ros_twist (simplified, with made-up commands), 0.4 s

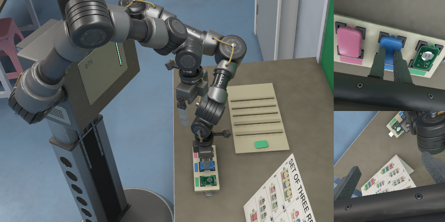R 454 8 422, 0 0 -100, 0 100 0, 110. L 417 116 37, 0 0 -100, 51 -86 0, 16. Camera 986 -834 1349, -44 59 -68, 85 52 -11

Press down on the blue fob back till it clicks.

right_twist: {linear: {x: 0.000, y: 0.000, z: 0.000}, angular: {x: 0.00, y: 0.00, z: 0.00}}
right_gripper: {position: 0.110}
left_twist: {linear: {x: 0.002, y: 0.001, z: -0.016}, angular: {x: 0.00, y: 0.00, z: 0.00}}
left_gripper: {position: 0.016}
